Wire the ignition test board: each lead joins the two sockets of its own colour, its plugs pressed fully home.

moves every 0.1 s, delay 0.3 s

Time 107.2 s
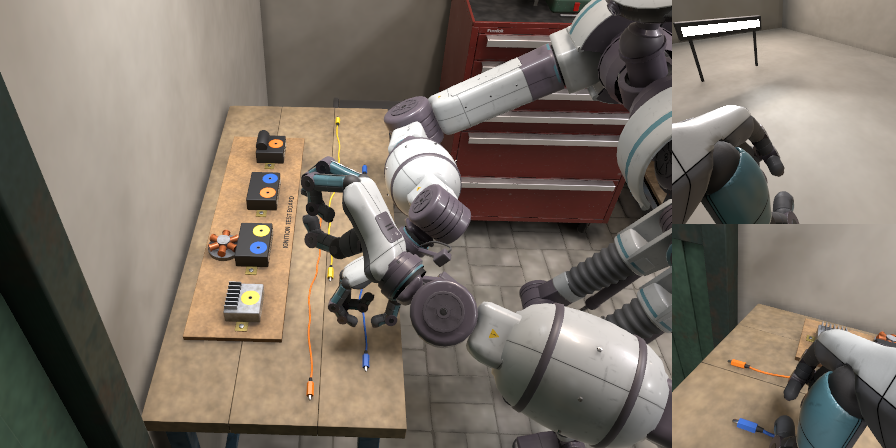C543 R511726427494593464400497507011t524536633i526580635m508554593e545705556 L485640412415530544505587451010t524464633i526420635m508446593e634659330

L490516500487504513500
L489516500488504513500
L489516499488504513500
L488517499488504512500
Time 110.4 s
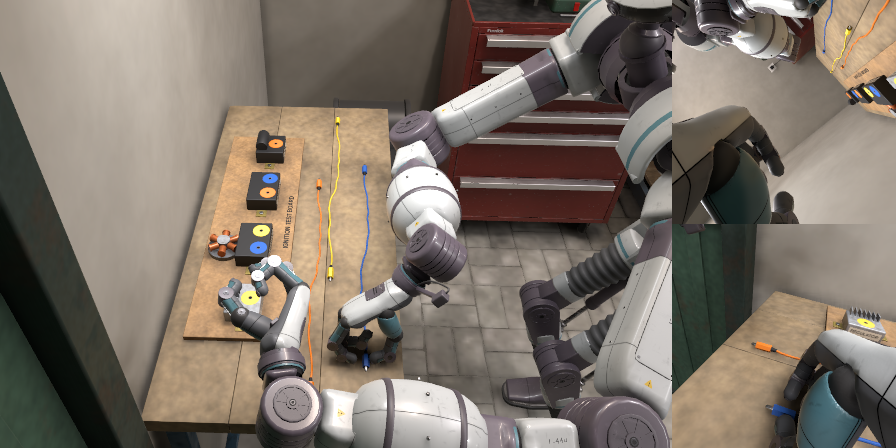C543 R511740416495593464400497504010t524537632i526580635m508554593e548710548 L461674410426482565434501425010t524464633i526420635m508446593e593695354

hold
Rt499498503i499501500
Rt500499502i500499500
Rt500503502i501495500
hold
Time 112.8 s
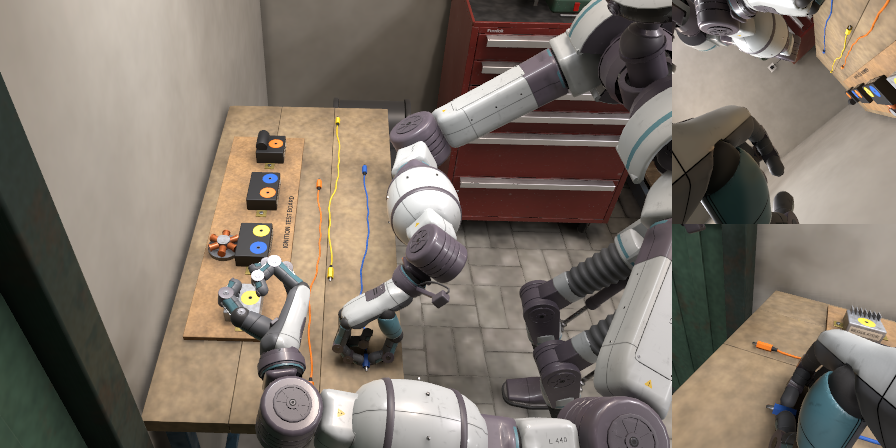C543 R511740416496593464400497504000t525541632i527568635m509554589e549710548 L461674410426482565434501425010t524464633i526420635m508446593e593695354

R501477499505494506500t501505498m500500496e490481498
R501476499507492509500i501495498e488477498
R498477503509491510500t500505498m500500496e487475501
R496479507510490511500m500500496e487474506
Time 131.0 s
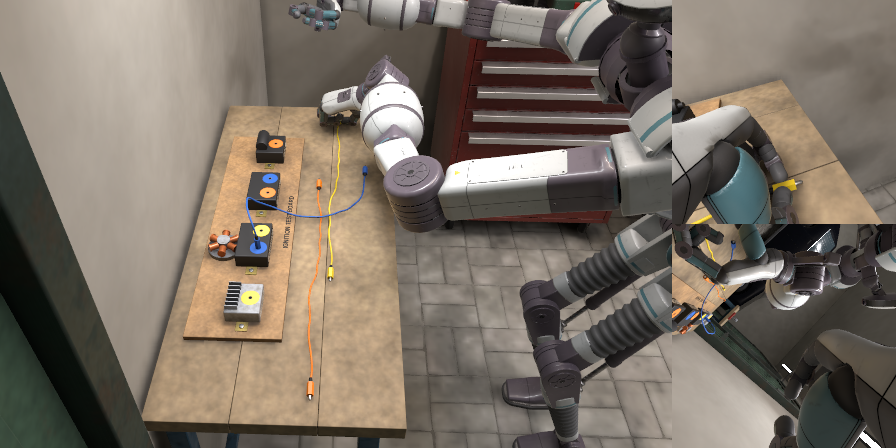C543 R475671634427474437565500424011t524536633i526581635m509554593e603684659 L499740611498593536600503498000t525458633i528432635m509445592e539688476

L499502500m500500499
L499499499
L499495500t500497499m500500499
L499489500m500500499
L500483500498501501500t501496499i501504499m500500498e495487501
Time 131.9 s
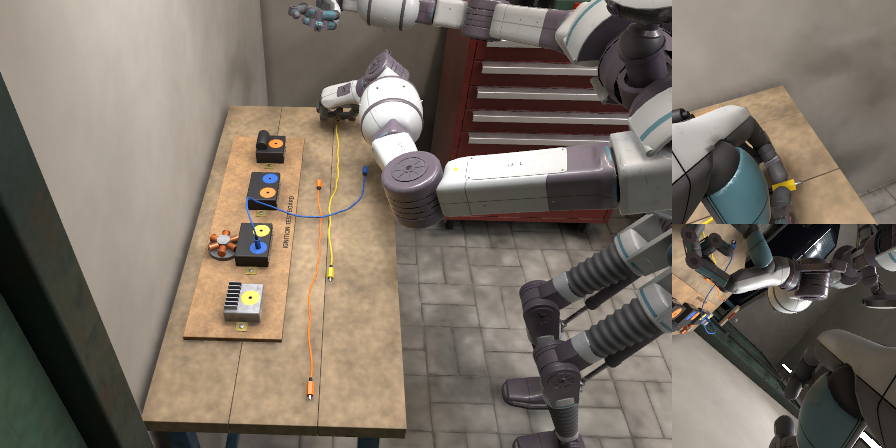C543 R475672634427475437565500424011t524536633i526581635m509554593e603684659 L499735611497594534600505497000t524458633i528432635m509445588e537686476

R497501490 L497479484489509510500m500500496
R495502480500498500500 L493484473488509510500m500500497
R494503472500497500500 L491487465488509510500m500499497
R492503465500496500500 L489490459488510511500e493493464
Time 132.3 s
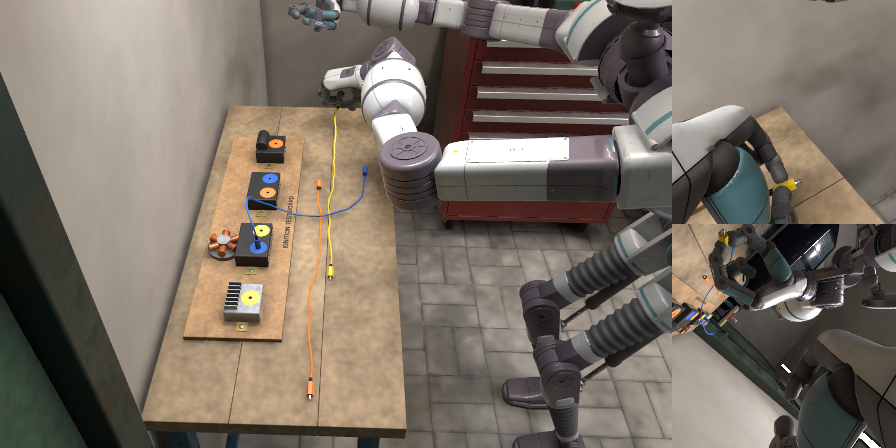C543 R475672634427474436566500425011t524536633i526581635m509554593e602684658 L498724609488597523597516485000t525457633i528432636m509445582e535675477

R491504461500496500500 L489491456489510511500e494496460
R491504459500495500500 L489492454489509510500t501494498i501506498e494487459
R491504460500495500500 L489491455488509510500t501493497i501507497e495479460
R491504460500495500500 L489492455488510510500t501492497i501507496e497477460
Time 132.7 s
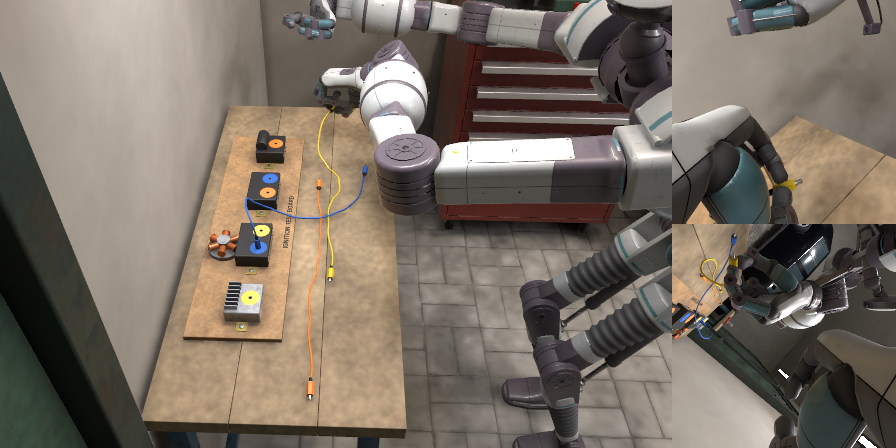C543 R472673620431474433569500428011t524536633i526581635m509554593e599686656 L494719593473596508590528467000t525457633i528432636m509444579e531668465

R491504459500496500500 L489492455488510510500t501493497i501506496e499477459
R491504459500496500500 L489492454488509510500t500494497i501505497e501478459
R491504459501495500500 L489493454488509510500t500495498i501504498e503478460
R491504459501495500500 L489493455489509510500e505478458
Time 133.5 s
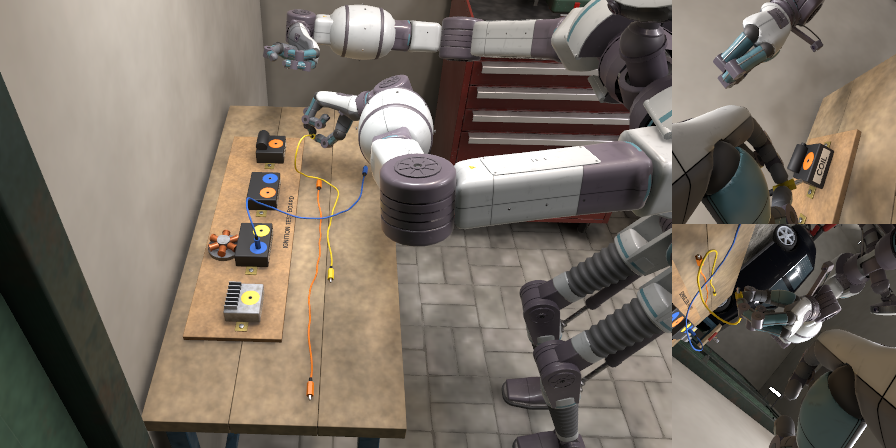C543 R464677584441475423579501439011t524536633i526581635m509554593e585692645 L483710552443581489564536432000t525457633i528432636m509444578e530651429

R491504459500495500500 L488493454488510510500e516482457
R490504460500496500500 L488493453489510510500e519484456
R491504459500496500500 L489492453489509510500e520485459
R491504459500496500500 L489493453489509510500e522487460
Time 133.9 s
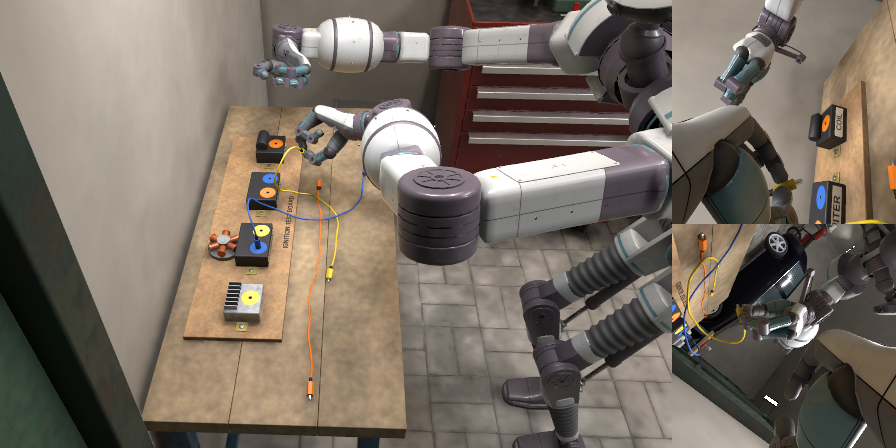C543 R459678566446475419583500445011t524536633i526581635m509554593e577695636 L477706532428567485547532418000t525457633i528432636m509444578e534642411

R491505460501496500500 L489494454489510510500e524489461
R492502465500496500500 L486493456489510511500e525491462
R493504469500496500500 L486500459489509510500t501493497i501506497e523498466
R494502479 L482505468489509511500e517503476
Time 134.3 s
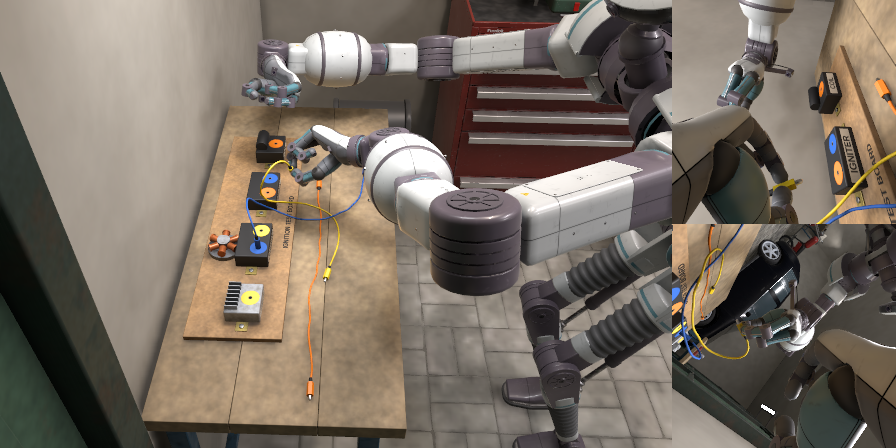C543 R455680548452475416587500450011t524536633i526581635m509554593e568697626 L471702511416552486530523407000t525457633i528432636m509444578e543636392

R497502487 L478513477489509510500t501495498i501504498
R499500496500500500500 L477519487490508509500
R500504499 L480526494492506507500i501505498
L485520499495504505500
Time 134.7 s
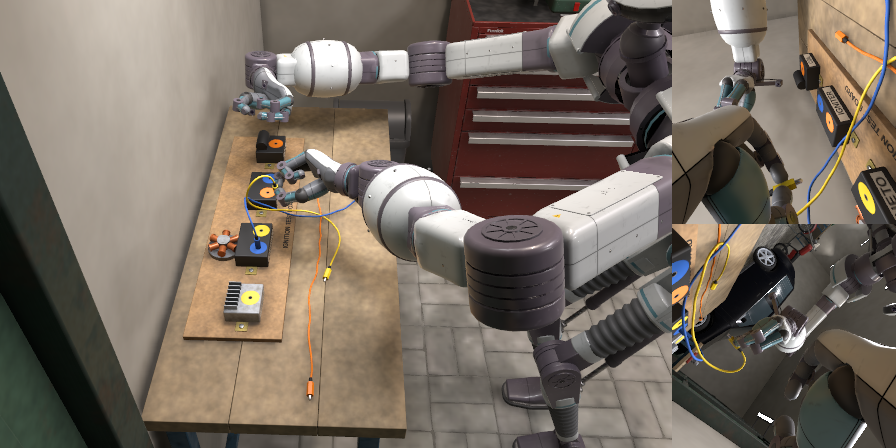C543 R452681536456474414589500454011t524536633i526581635m509554593e561697617 L464702495407535491513510401000t525457633i528432636m509444578e553635377

L491515500497503503500e497511502
L496509499e497506503
L500505500
R500497501500500500500
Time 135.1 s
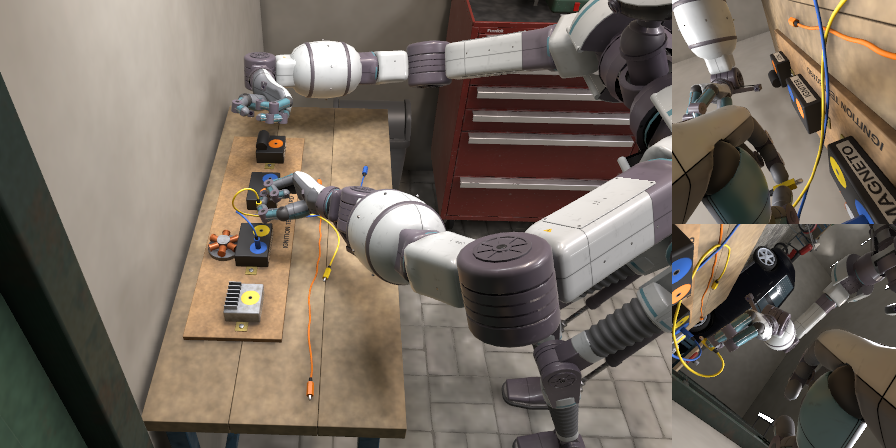C543 R452682536456475414589500454011t524536633i526581635m509554593e560696616 L456711493403525496505501400000t525457633i528433636m509444578e552642377

hold
hold
hold
hold
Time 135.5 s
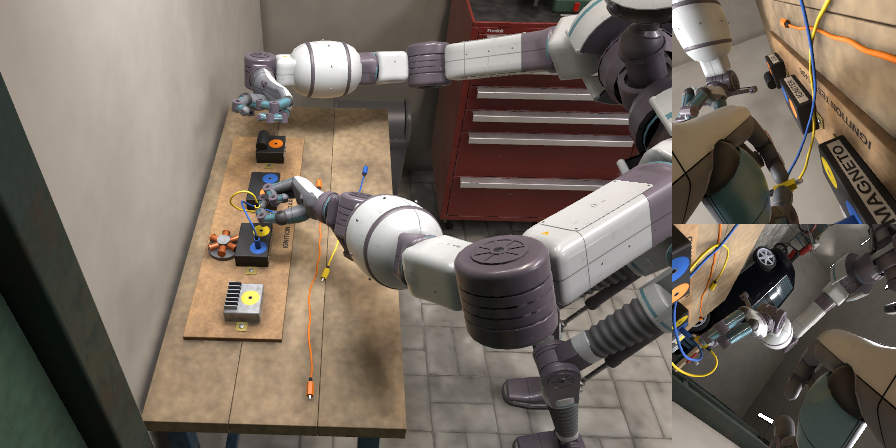C543 R452681535456475414589500454011t524536633i526581635m509554593e560697616 L455713493403524496504500400000t525457633i528433636m509444578e552644377

hold
hold
L500502499501497501500
L500505498502494501500
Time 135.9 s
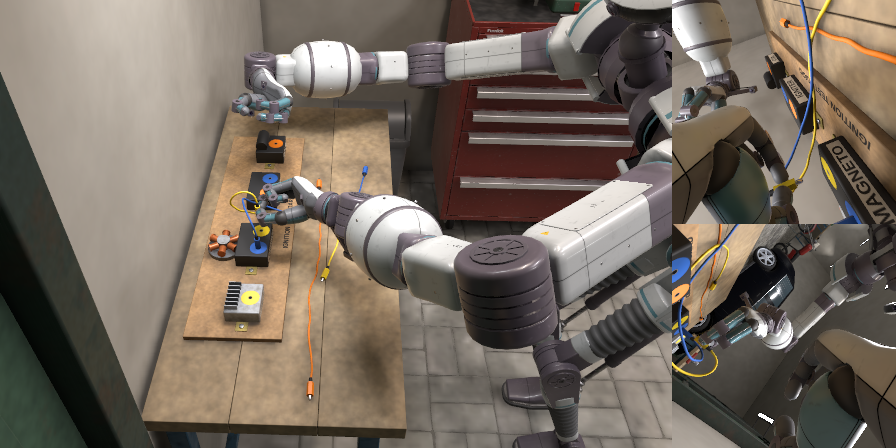C543 R452682536456475414589500454011t524536633i526581635m509554593e560697616 L455713493403525496504500400000t525457633i528433636m509444578e552644377

L501509498503492502500i500505497
L502510498503490502500
L502511498502492502500
L501509499501496501500
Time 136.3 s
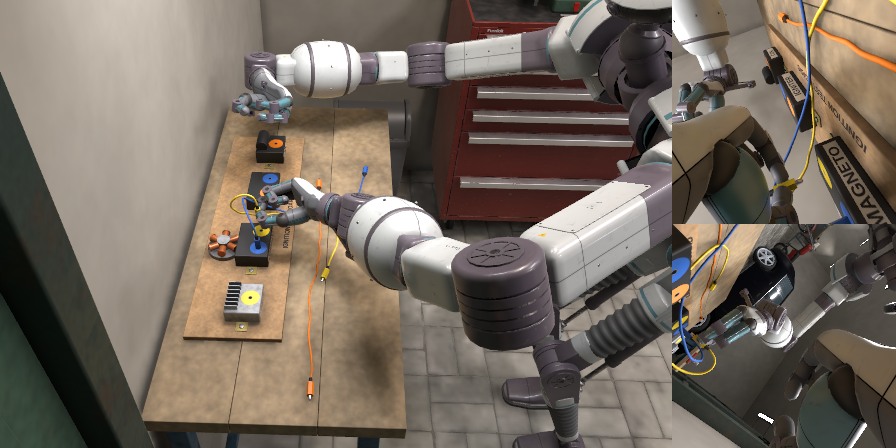C543 R452682535456475414589500454011t524536633i526581635m509554593e560697616 L455714492403524491510502400000t525457633i528433636m509444578e551646378

L501507499501498501500i501504498e498504503
L500505500e499501501
hold
hold
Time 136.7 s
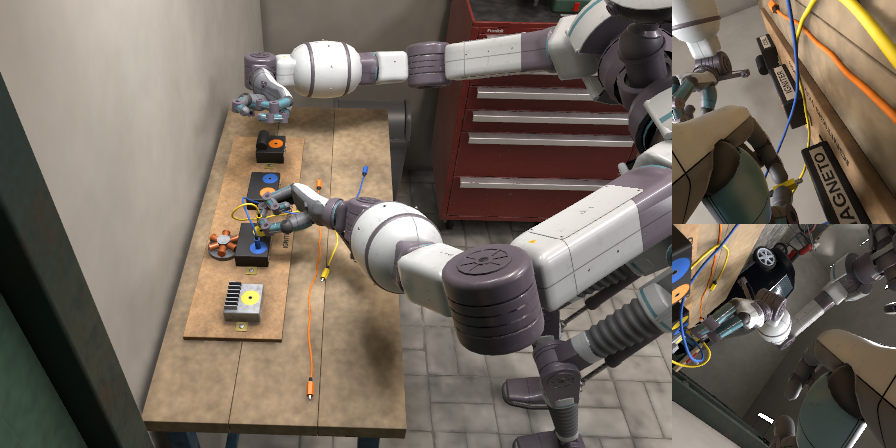C543 R452682536456475414589500454011t524536633i526581635m509554593e560697616 L456719491404522483519505402000t525457633i527433636m509444578e550651380

L500500500
hold
Lt501494497i501505497
L501500500t501493497i501506496
L501501500
L501502500
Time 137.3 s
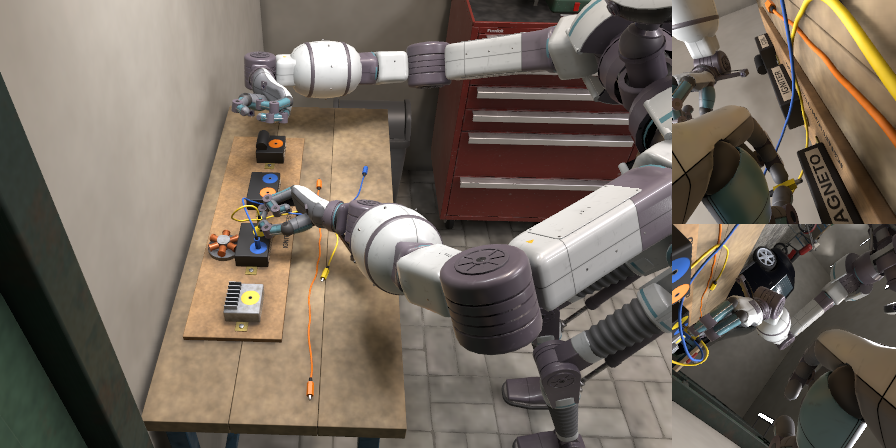C543 R452682536456475414589500454011t524536633i526581635m509554593e560697616 L456720491404522482519506402000t525457633i528433636m509444578e549652381

L500503500
L500504500
L500504500
L500503500
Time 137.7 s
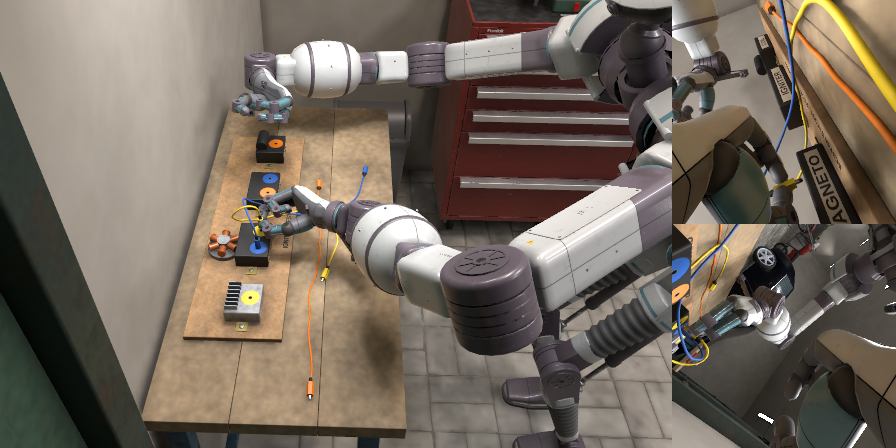C543 R452682536456475414589500454011t524536633i526581635m509554593e560697616 L456720491404522482519506402000t525457633i527433636m509444578e549652381

L500504499t501492496i501508496
Lt501490495i502509495
Lt502489495i502511494
Lt502487494i503512493
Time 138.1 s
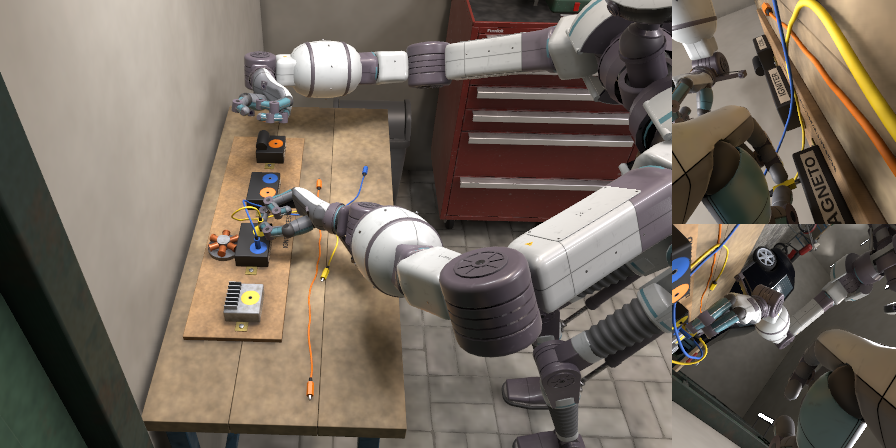C543 R452682536456475414589500454011t524536633i526581635m509554593e560697616 L456721491404522482519506402000t525457633i527432636m509444578e549653381

Lt502486493i503513492
Lt502483491i502517489
Lt503479488i500522484
L502503498i500523483
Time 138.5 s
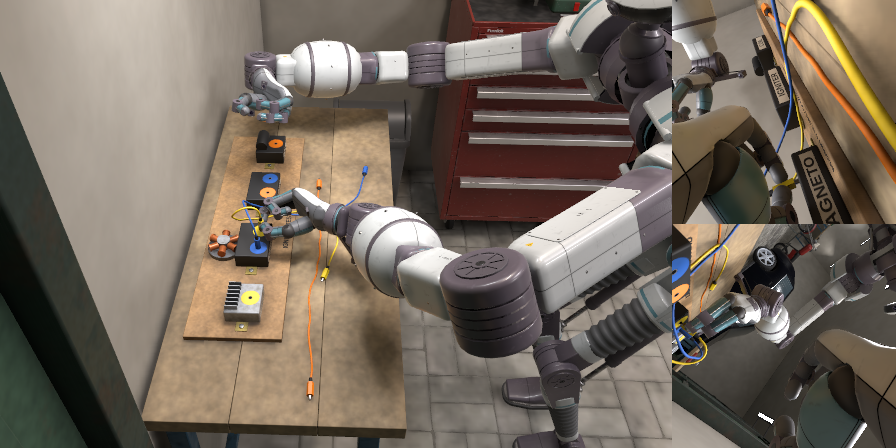C543 R452682536456475414589500454011t524536633i526581635m509554593e560697616 L456722491404522482519506402000t525456633i528432636m509444578e549654381

L501504498t506477487i503523484
L500505499t505479489i504521486
L500508498t506477487i505523484
L500510497
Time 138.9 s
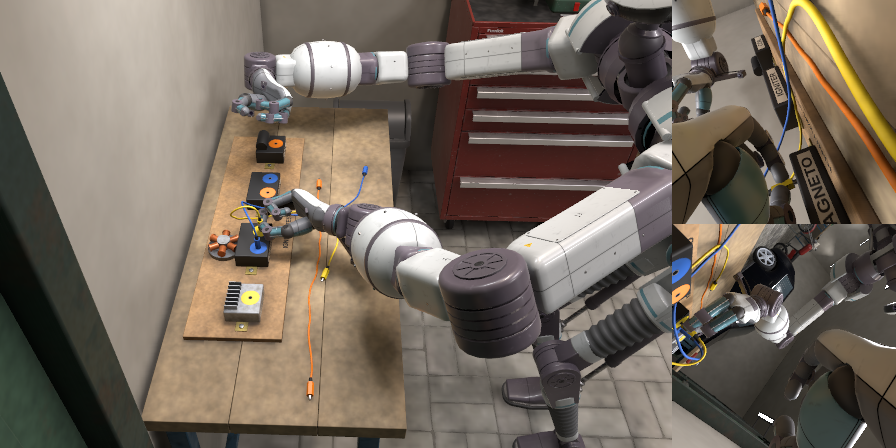C543 R452682536456475414589500454011t524536633i526581635m509554593e560697616 L456722491404522482519506402000t523456633i528432636m509444578e549654381

L500511497
L500512496
hold
Lt505478487
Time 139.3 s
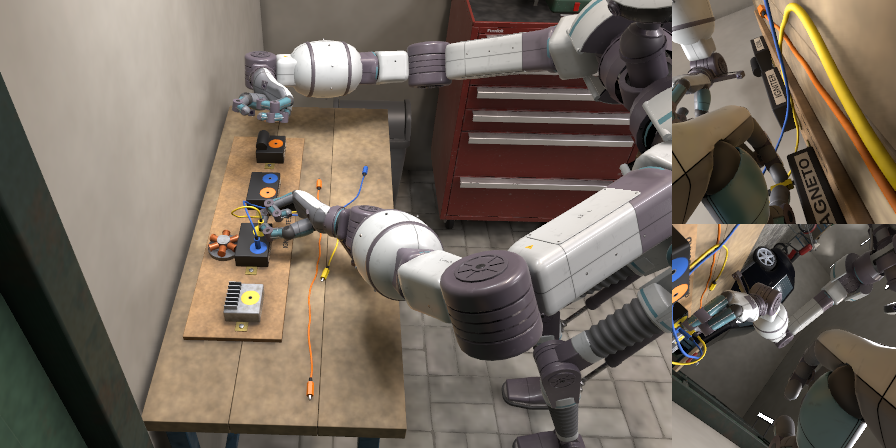C543 R453681536456475414589500454011t524536633i526581635m509554593e560697616 L457723491404521483519506402000t523455633i527432637m509444578e550655381

L499506497
L499504498
L499502498e499496501
L499500498
hold
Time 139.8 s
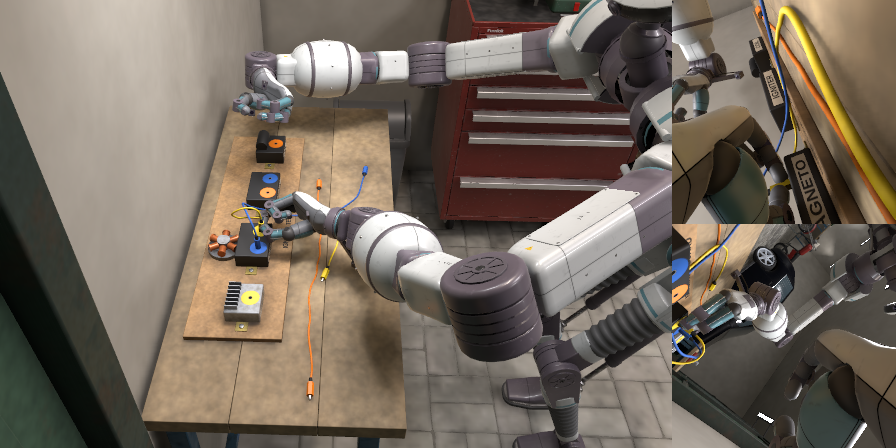C543 R453681536456475414589500454011t524536633i526581635m509554593e560697616 L457724491404522483519506402000t522455633i527432637m509444578e550656381

L499500498
L499500498500500500500
hold
R500500500 Lt504483491i504519488
R502498503 Lt501494497i501507496
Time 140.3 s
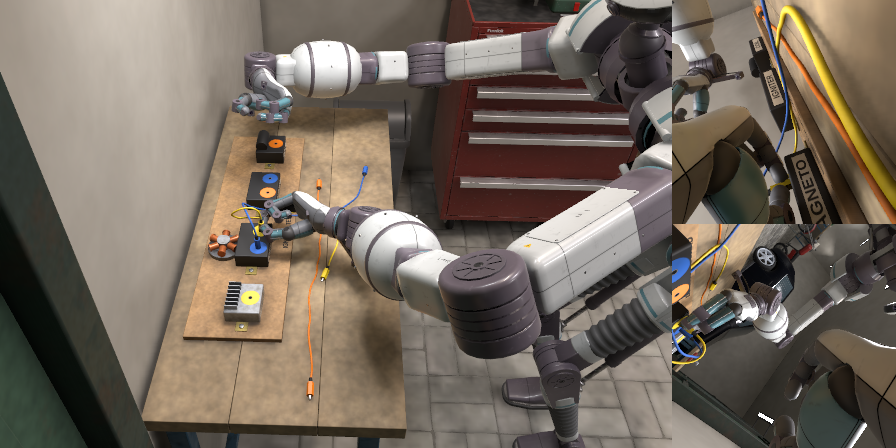C543 R452682536456475414589500454011t524536633i526581635m509554593e560697616 L457724491404522483519506402000t523455633i527432637m509444578e549655381

R505495508499501501500 Lt500501500i499500500
R509491517499503502500 Li500499500
R513489526499505503500 Lt500501500
R516487533498506503500 Lt500502500i500500499
R517488538498507502500 Lt500504500i500498499
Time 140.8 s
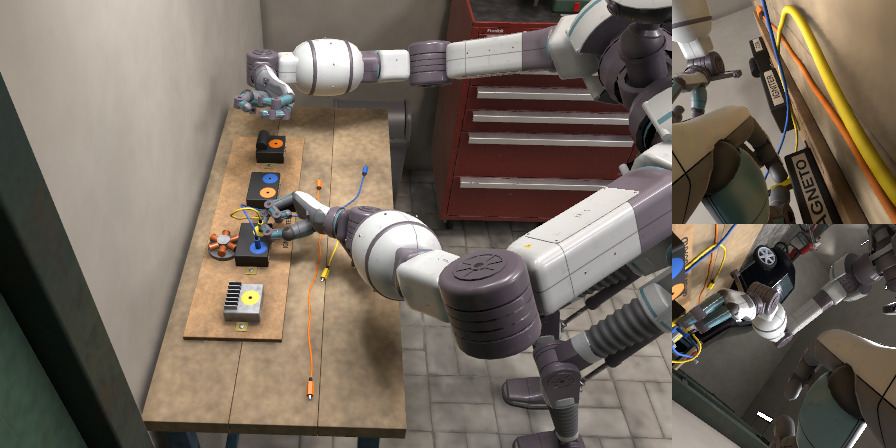C543 R454680538455474415588501453011t524536633i526581635m509554593e561697618 L457724491404522483519506402000t522456633i527431637m509444578e549655381

R517492540499508501500 L501500500t500506500i499492499m500501504
R516498541500508501500 L505499500t501509500i499488498m500500507
R514505541500509500500e534498531 L510497502t501506500i499491499m500500507
R512511540500509498500 L515495503t501502500i500497499m500500508
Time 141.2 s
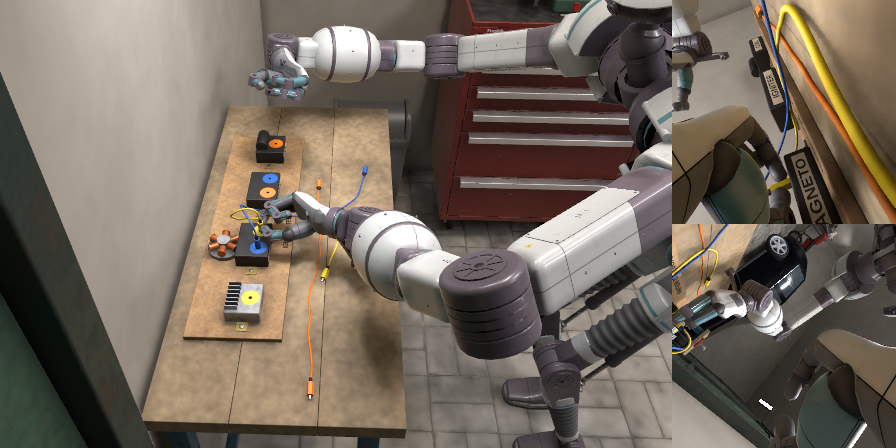C543 R460674553447471420583503444011t524536633i526581635m509554593e573698631 L456724490404522483519506402001t523459633i527428636m509444579e549655381

R510514536501508497500 L523491505t501499500i500501500m500500506e503494495
R508514530501507497500 L529486505m500501505e503491496
R505512521500506498500 L534480506e504488494
R503508513500504498500 L536474506m500500502e505486493
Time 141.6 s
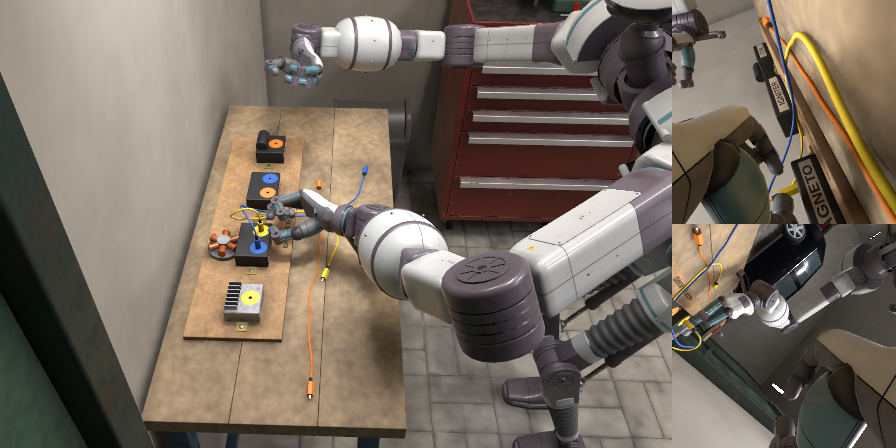C543 R466677571436472428574502433011t524536633i526581635m509554593e588698644 L462722491404522483519506402012t524465633i526418635m509445589e550655380

R501503506 L532471507501499499500e503484496
L527471509503498498500e501486498
L521478511505496495500e497490504
L515484513507494493500e493494509
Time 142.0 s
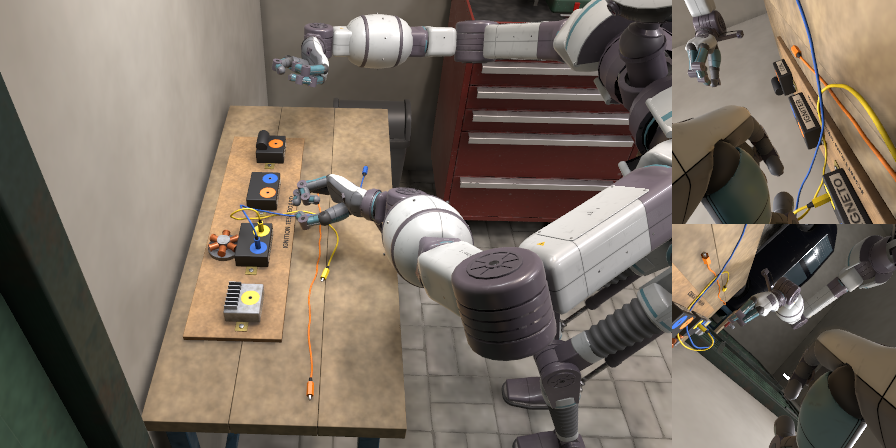C543 R468681580430475433569500428011t524536633i526581635m509554593e597697650 L477712494404522483519506402011t524464633i526419635m509446592e552649377

L512493515509493492500e490500513
L510498517511493491500
L508499517512492490500
L508500516512492489500
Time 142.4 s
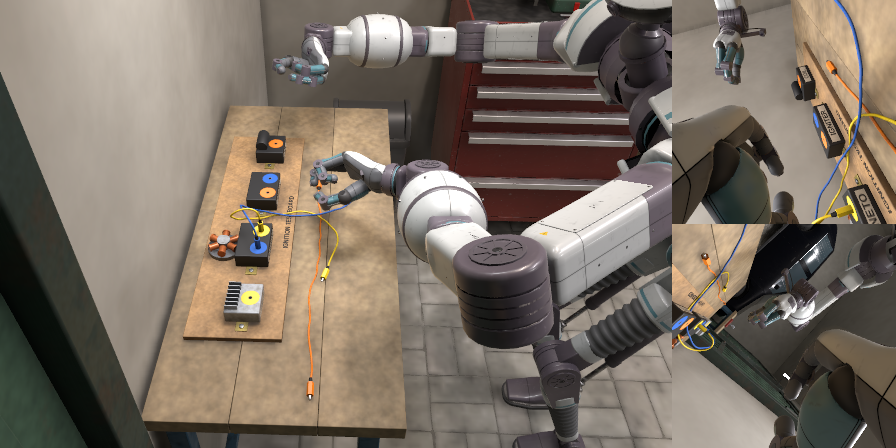C543 R468682580430475433569500428011t524536633i526581635m509554593e597697650 L486704499408532479526513404011t524464633i526419635m509445593e551645378

L509500516512492490500
L509501516511492490500e490507516
L509501516511492490500e490505518
L508501516512492490500
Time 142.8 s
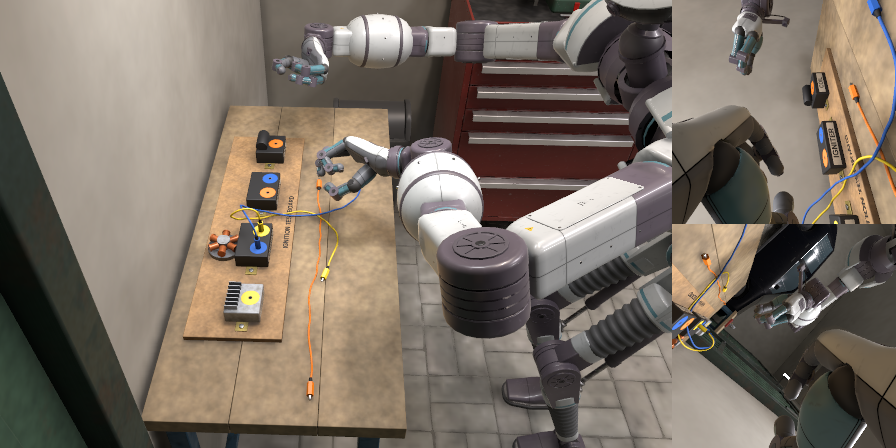C543 R468682580430475433569500428011t524536633i526581635m509554593e597697650 L490705506417550476540525412011t524464633i526419635m509445593e547648384

L508503516512492490500
L508503515511492490500
L509503515511492490500
L508504515512492490500e495513512
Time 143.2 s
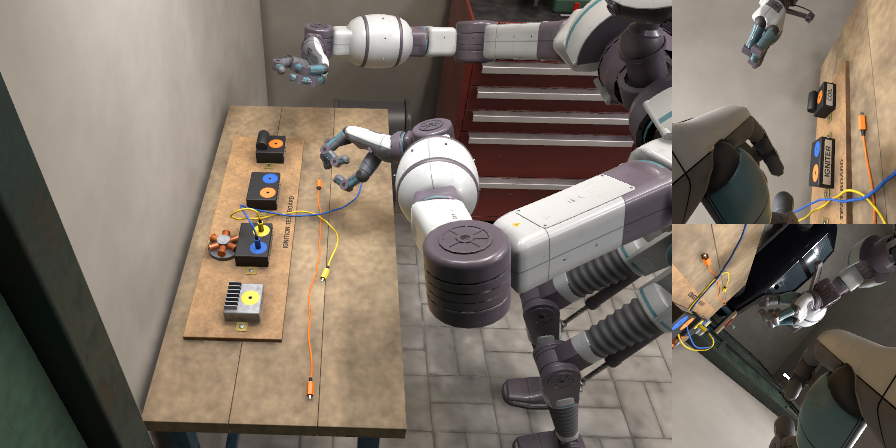C543 R468682580430475433569500428011t524536633i526581635m509554593e597697650 L494706513429567477555532423011t524464633i526419635m509445593e543651391

L508505516512492490500e495512512
L508505515512492490500e496513512
L509507515512492490500
L508507515511492490500
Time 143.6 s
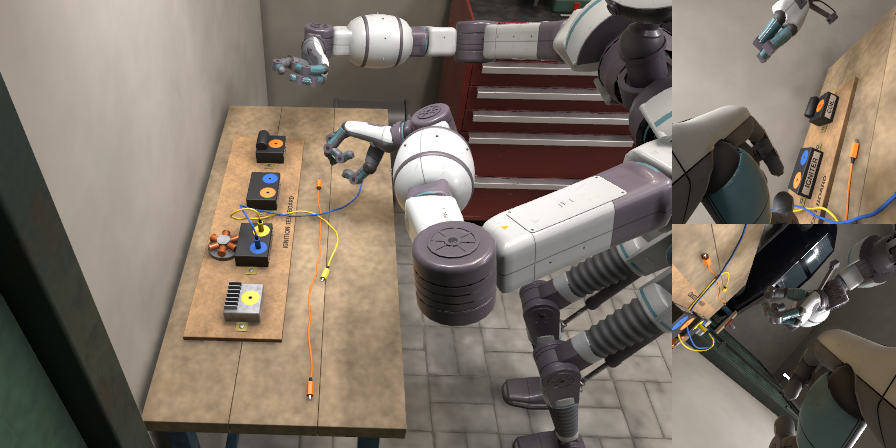C543 R468682580430475433569500428011t524536633i526581635m509554593e597697650 L499708520443580483569535436011t524464633i526419635m509445593e540657397

L508508514511492490500
L508508515512493490500
L508509514512493490500e500518508
L508510514512492490500e500518508
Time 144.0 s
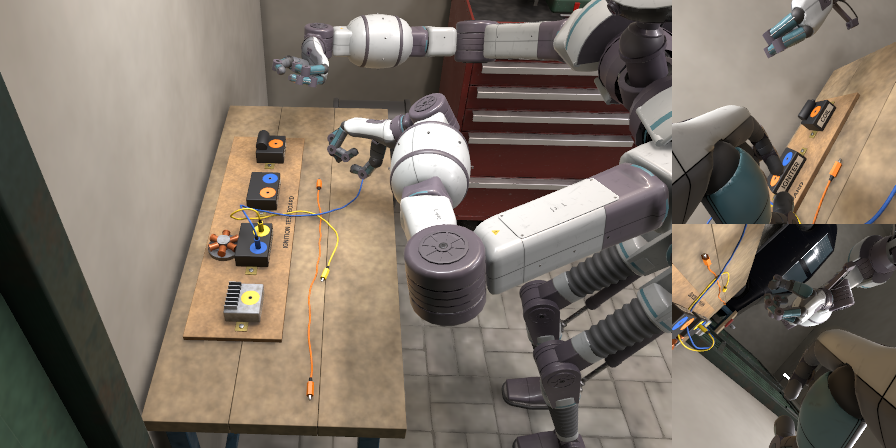C543 R468682580430475433569500428011t524536633i526581635m509554593e597697650 L503712527458591492581533452011t524464633i526419635m509445593e539664402

L508510514512492490500e501519508
L509511515512492490500
L509512514512492490500
L508512514512492490500
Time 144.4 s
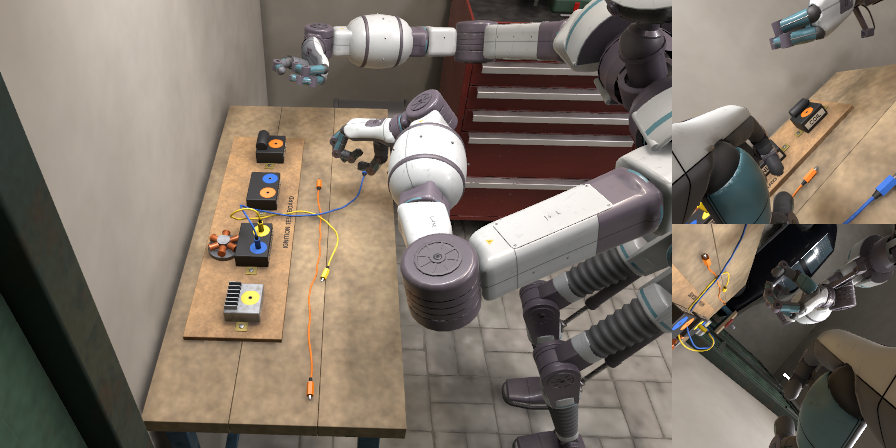C543 R468682580430475433569500428011t524536633i526581635m509554593e597697650 L507716533473596505591527467011t524464633i526419635m509445593e539673406

L508512514512493490500
L509513514511493490500
L508512512510493491500e506520505
L506510511509494492500e505515504
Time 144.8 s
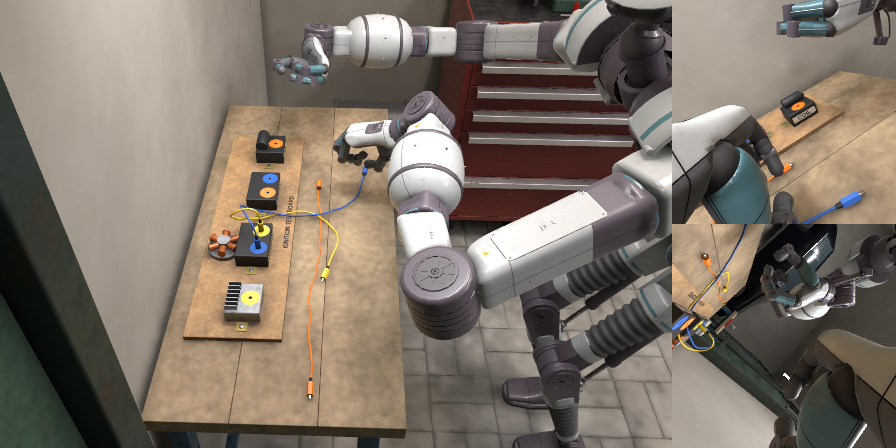C543 R468682580430475433569500428011t524536633i526581635m509554593e597697650 L512722540487597520597516483011t524464633i526419635m509445593e540683409

L505507508507496495500e505513502
L503505504504497497500
L501502502
L501501501501500499500
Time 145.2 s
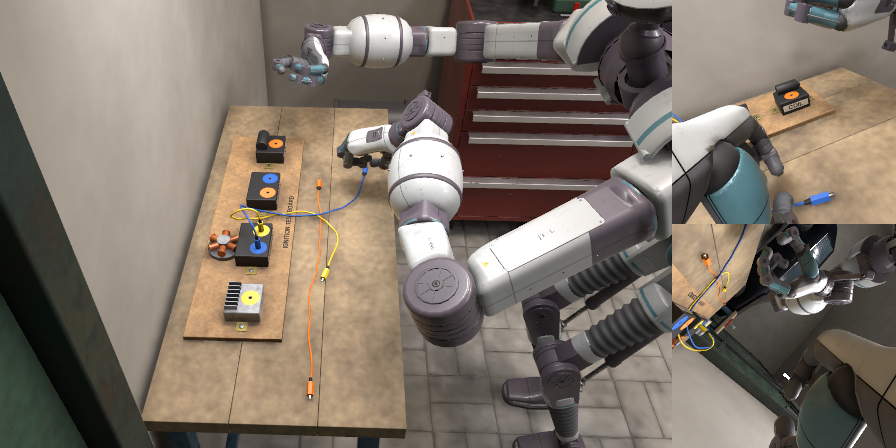C543 R468682580430475433569500428011t524536633i526581635m509554593e597697650 L515727546497594533600505494011t524464633i526419635m509445593e543691411

hold
hold
L500504504500502500500
L499510510500504500500
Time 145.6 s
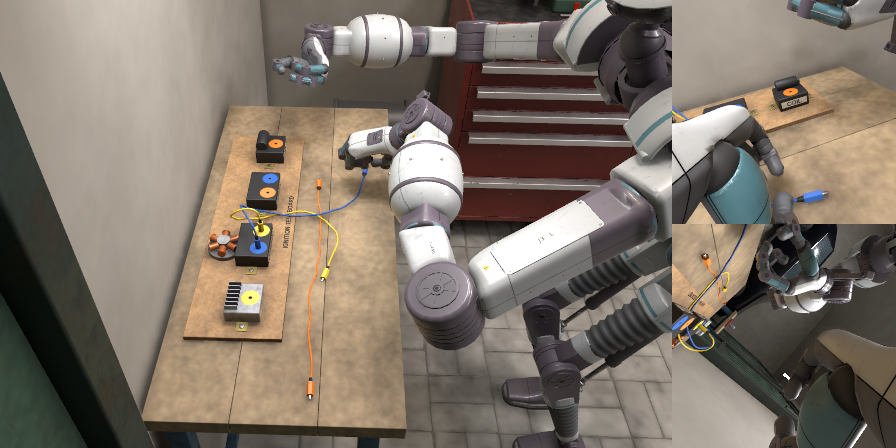C543 R468682580430475433569500428011t524536633i526581635m509554593e597697650 L516727547499593536600503496011t524464633i526419635m509445593e544694412

L499517516500506500500
L499521519500508501500e499506509
L500520515500506501500e500505507
L500516508500503500500
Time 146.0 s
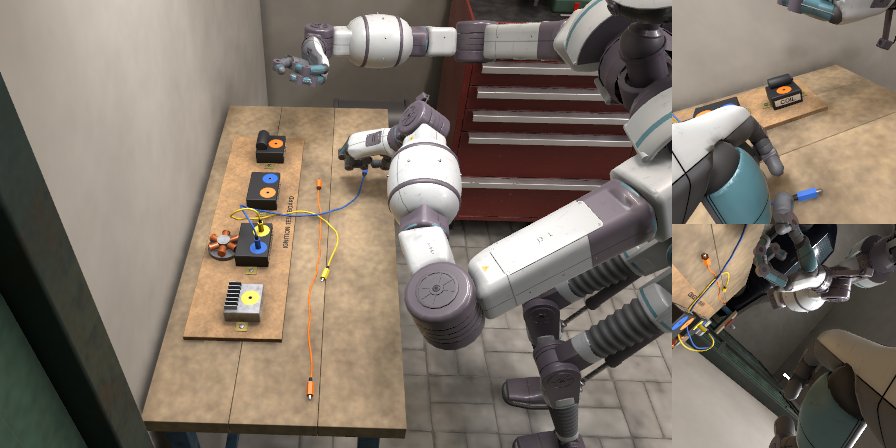C543 R468682579430475433569500428011t524536633i526581635m509554593e597697650 L516730550500593536600503492011t524464633i526419635m509445593e544695413

L500512504
L500511501
L500507501
L500504500
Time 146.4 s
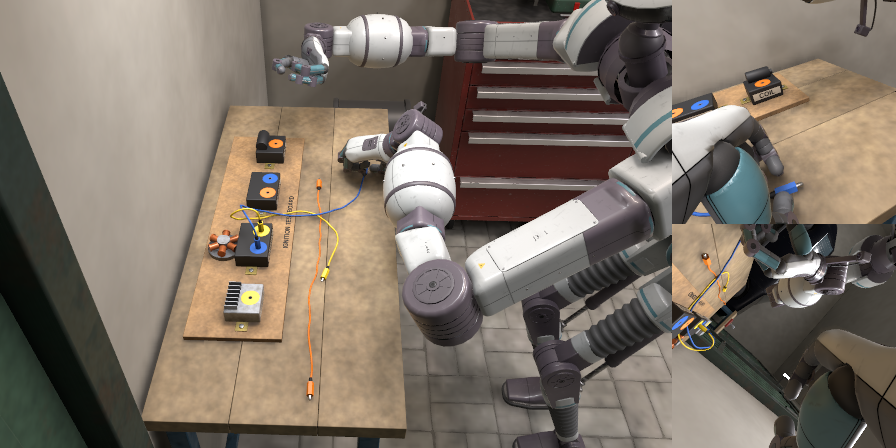C543 R468682580430475433569500428011t524536633i526581635m509554593e597697650 L516738556503593535599503484011t524464633i526419635m509445593e544698416

Lt500500501
hold
hold
Lt499498501i500503500
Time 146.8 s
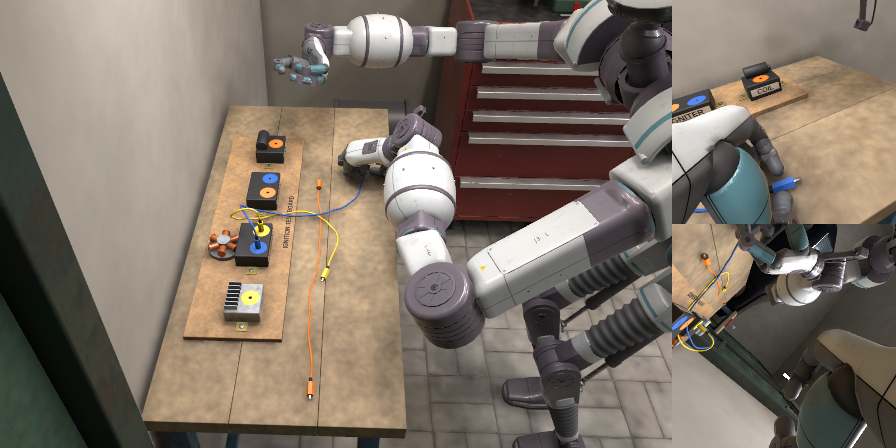C543 R468681579430475433569500428011t524536633i526581635m509554593e597697650 L516740556503593536599503484010t525463632i526419635m509445593e545700417

Lt499497501i500505500
Li501505500
Lt500497501i501505500
Li501505500
Lt499497500i500505500
Lt499497500i500505500
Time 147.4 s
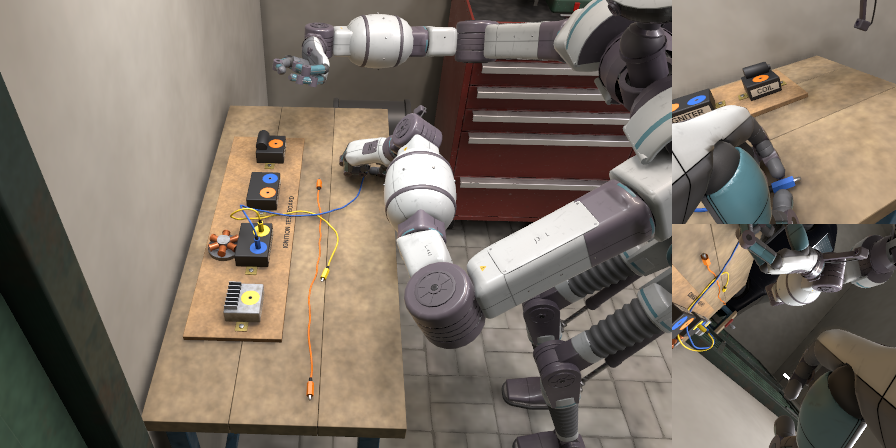C543 R468681580430475433569500428011t524536633i526581635m509554593e597697650 L516740556503593536599503484006t525461633i527424635m509445593e545700417

Lt499496500i500505500
Li500502500
Lt500498499i501503498
Lm500500498
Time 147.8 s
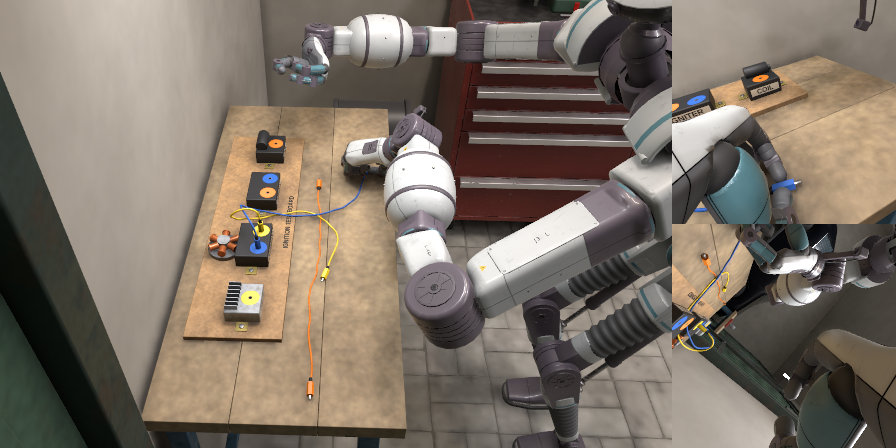C543 R468681580430475433569500428011t524536633i526581635m509554593e597697650 L516740556503593536599503484001t525459632i527430635m509445593e545700417

Lt500497499i501504498m500500497
hold
Li500503499
Lm500500499
L500502500
L500500500
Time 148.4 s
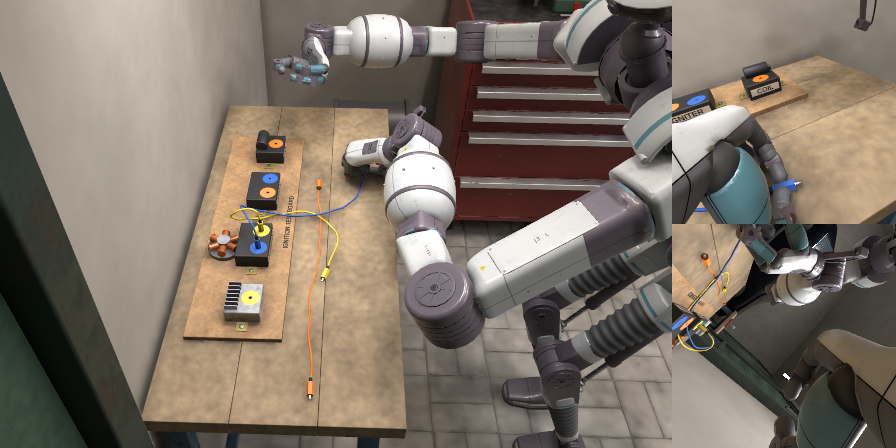C543 R468681580430475433569500428011t524536633i526581635m509554593e597697650 L516740556503593536599503484000t525458632i528432635m509445590e545700417

L500496500m500500499
L500491500500501500500
L500485500500502501500t500496499i501504499m500500498e495489500
L500480500498502504500m500500497e492485501
L500477501496504506500t500495499i501505498m500500496e491482503
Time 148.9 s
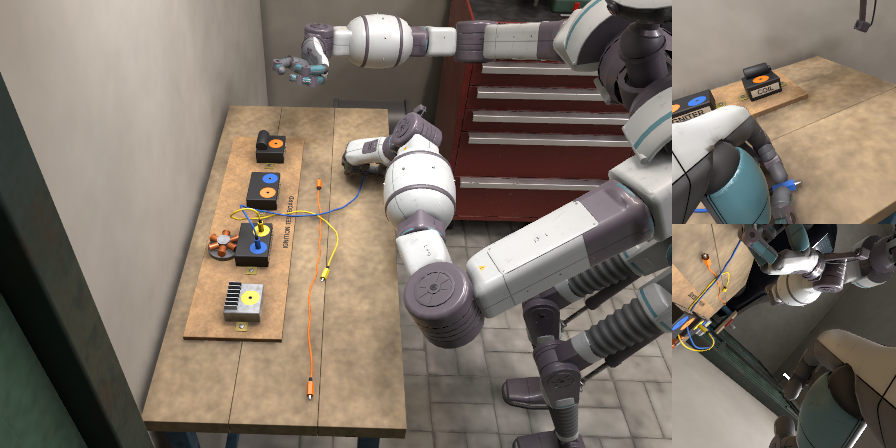C543 R468682580430475433569500428011t524536633i526581635m509554593e597697650 L516739556503593536599503484000t525458633i527432635m509445589e545700417

L501475501494507509500t500494498m500500496e490478504
L499475500493509511500m500500496e489475502
L496478498492510512500m500500496e490475501
L491482497491511513500m500500496e492475499
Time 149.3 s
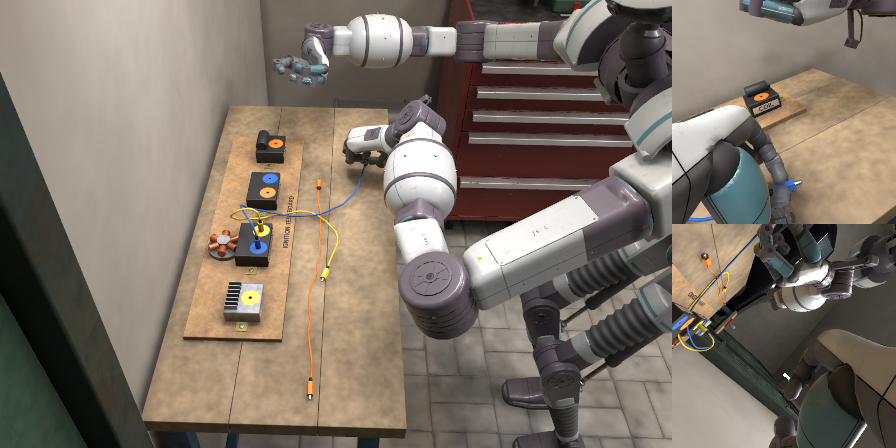C543 R468681580430475433569500428011t524536633i526581635m509554593e597697650 L516730556498595532597509479000t525458633i528432636m509445585e542694417

L487486495491511513500m500499497e494476496
L485490494491510513500i501506497e495478493
L484492493492510513500i501505497e497480492
L483492493492511513500e498481491
